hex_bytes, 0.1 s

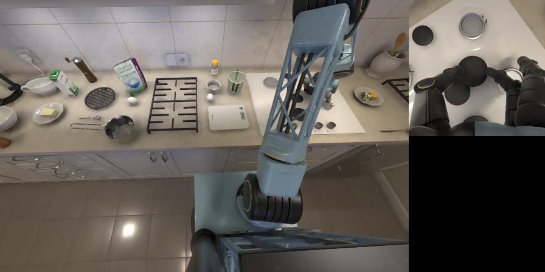R 655 651 687, 29 86 42, 81 1 -58, 49, tips 0 -43 175, 30 95 176, 0 29 177, -30 100 174. Base. Camera 713, 0 87 49, 100 0 0

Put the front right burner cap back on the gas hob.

7D79077E57FA805825C6B800800800800800800800800800800800800800800800
